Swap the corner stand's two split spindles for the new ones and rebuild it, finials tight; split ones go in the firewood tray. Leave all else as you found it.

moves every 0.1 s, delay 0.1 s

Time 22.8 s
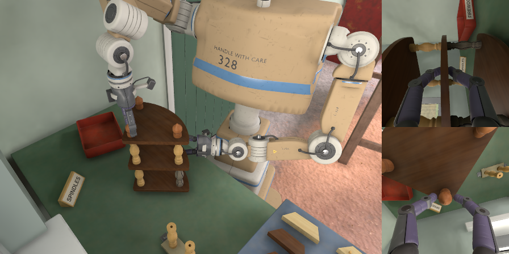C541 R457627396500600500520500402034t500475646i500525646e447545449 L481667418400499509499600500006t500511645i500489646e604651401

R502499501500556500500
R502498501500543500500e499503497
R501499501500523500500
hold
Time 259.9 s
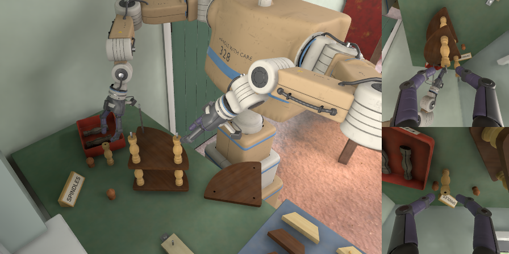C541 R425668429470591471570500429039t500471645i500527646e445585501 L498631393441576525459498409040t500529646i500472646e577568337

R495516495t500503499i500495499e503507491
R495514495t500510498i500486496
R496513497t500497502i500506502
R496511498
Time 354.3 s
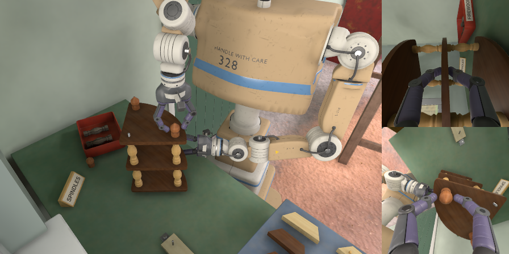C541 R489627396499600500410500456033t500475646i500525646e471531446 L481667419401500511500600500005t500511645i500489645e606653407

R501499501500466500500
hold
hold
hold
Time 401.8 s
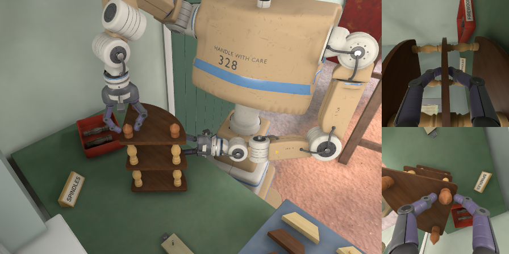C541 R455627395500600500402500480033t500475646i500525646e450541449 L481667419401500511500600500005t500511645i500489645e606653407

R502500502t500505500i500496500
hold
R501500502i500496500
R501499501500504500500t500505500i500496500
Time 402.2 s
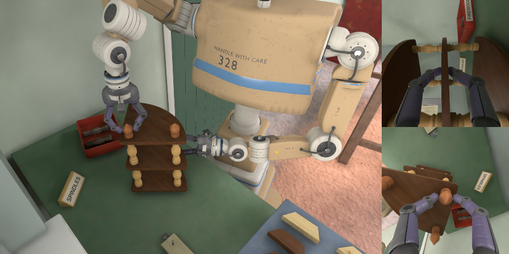C541 R455628395500600500402500481026t500479646i500522646e450541449 L481667419401500511500600500005t500511645i500489645e606653407

R501499501500523500500t500505500i500496500
R501499501500543500500t500505498i500492497
R501499501500552501500t500517492i500473488
R501499501500554501500t500528484i500459475
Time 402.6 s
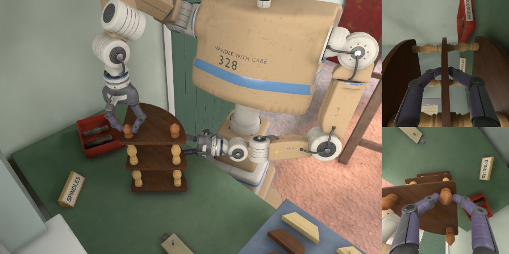C541 R455628395500600500405500532022t500481646i500520646e448544449 L481667419401500511500600500005t500511645i500489645e606653407

R501498501500555500500t500531482i500456472e498506497
R501498501500555500500t500531483i500456472
R502498501500556500500e501501498
R502498501500555500500
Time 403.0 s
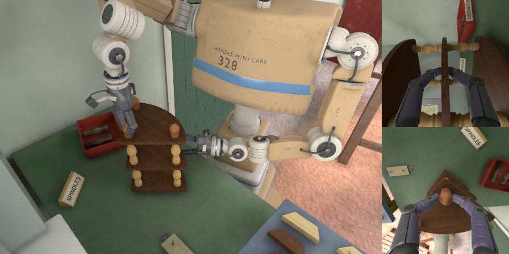C541 R455628395500600500458500591020t500483645i500519645e447546449 L481667419401500511500600500005t500511645i500489645e606654407

R502498501500555500500e502499498
R502498501501555500500
R502498501501555500500e504498498
R502498501500554500500
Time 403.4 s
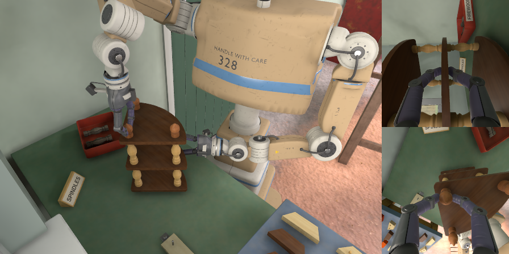C541 R455628395501600500537499593020t500482645i500519645e447546448 L481667419401500511500600500005t500511645i500489645e606653407

R502498502500546501500e501500499
R502498501500537500500e502499499
R502498501500533500500
R502498501500530500500
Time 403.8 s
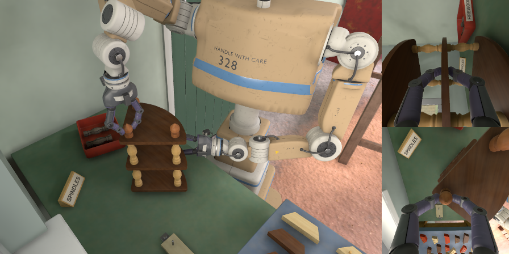C541 R455628395500600500583500556020t500482645i500519645e447546449 L482667419401500511500600500005t500511645i500489645e606654407

R502498501500523500500e501501498
R502498501500515500500
R502498501500511500500e504497498
R501499501500499500500e501501498 L501499501
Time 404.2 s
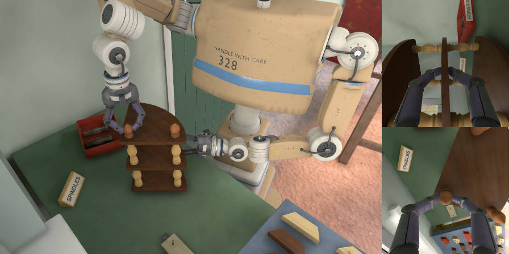C541 R455628395500600500594500533020t500482645i500519645e447545449 L482667419401500511500600500005t500511645i500489645e607653407

hold
R502498501
hold
hold
R501498501500505500500
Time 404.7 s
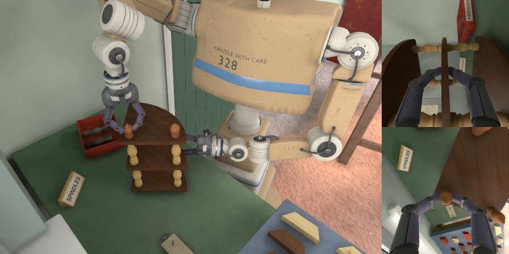C541 R455628395500600500593500537020t500482645i500519645e447546449 L482667419401500511500600500005t500511645i500489645e607654407

R501498501500511500500
R501498501500514500500e502500498
R502498501500513500500
R502498501500511500500e503498499
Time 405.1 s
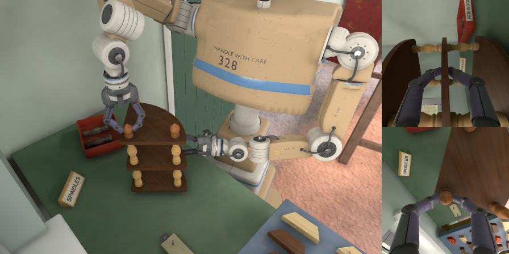C541 R455628396500600500598500521020t500482645i500519645e447546449 L482667419401500511500600500005t500511645i500489645e607654407

R502498501500507500500
R502498501500505501500
R502498501500505500500
R501499501500499500500 L501499501
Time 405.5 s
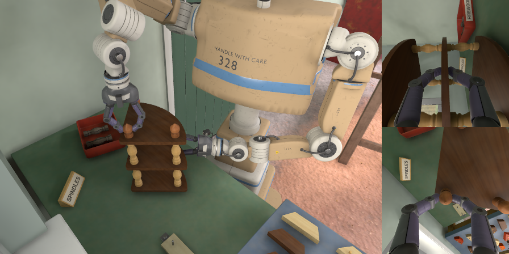C541 R455628396500600500599500513020t500482645i500519645e447545449 L482667418401500511500600500005t500511645i500489645e607654407

hold
R502498501500499500500
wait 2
Rt500518492i500473488 Lt500483492i500527485
Rt500502499i500497499 Lt500498499i500503499
Rt500498500i500502500 Lt500502500i500498500
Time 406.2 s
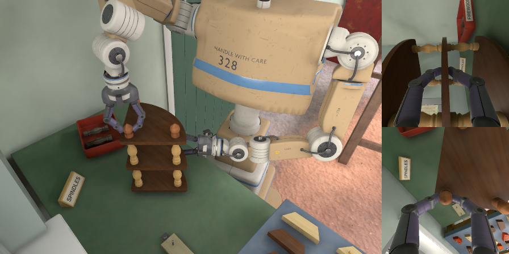C541 R455628396500600500599500517021t500481645i500519646e447545449 L482667419401500511500600500007t500511645i500488646e607654407

R501499501t500497500i500504500 Lt500504500i500497500
Rt500494500i500506500 Lt500509500i500492500
Rt500492500i500507500 Lt500513500i500488500
Rt500494501i500505501 L501498500t500510501
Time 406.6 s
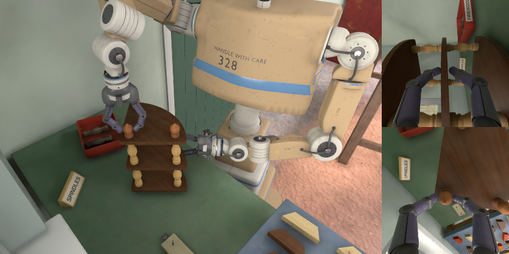C541 R455628396500600500599500516033t500475645i500525646e447545449 L482667419401500511500600500023t500520645i500481646e607654407

Li500494501
hold
hold
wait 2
R501489501 L513498499500499500500
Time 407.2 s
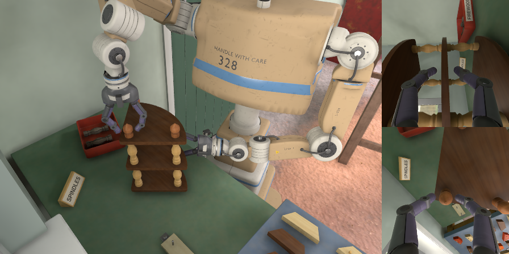C541 R455628396500600500599500516039t500472646i500528647e447545449 L482667419401500511500600500034t500526646i500475647e607654407

R501479501 L525498498500498500500
R501472503 L536497496500498500500
R498470506e512481508 L541496492500498501500
R492475512e506482514 L540494486500498501500
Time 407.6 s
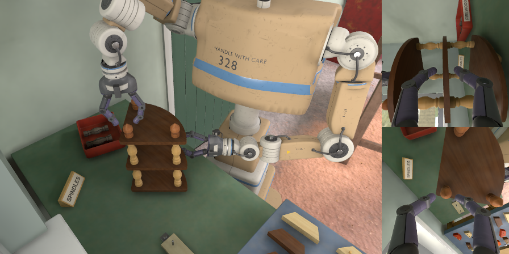C541 R454618397500600500599500516039t500472646i500528647e450539452 L495666416400500508500600500034t500526646i500475647e620654406

R487482520e496488518 L533492482
R479486529e487492525 L522489485
R473487536e484494531 L512485494
R473488537e486495532 L502478506
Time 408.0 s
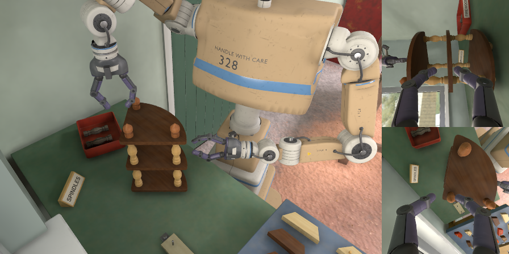C541 R445611407500600500599500516039t500472646i500528647e445535463 L506662411400500507500600500034t500526646i500475647e631651403

R475489535 L495473514
R482491526 L493475516
R488494517 L494480513
R495496509 L498488507
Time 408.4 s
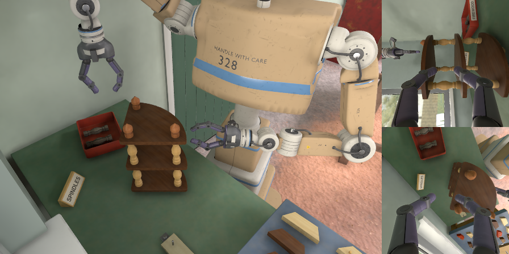C541 R437608419501600500599499516039t500472646i500528647e441534474 L503652416400500507500600500034t500526646i500475647e629652404

L500495503
hold
R502499500
hold
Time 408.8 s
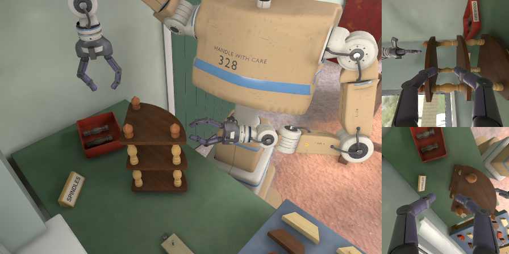C541 R436608419500600500599500516039t500472646i500528647e441534474 L503651417400500507500600500034t500526646i500475647e628652404

hold
hold
L501499501
hold
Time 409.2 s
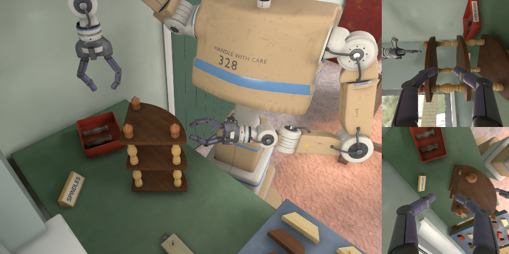C541 R436608419500600500599500516039t500472646i500528647e441534474 L502651417400500507500600500034t500526646i500475647e628652404

hold
hold
hold
hold
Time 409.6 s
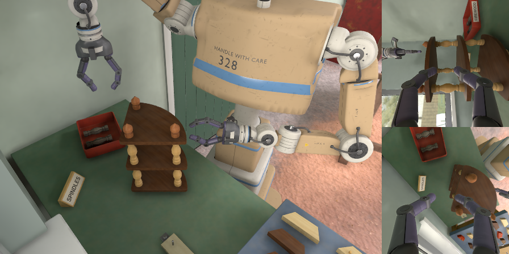C541 R436608419500600500599500516039t500472646i500528647e441534474 L502651417400500507500600500034t500526646i500475647e628652404

done
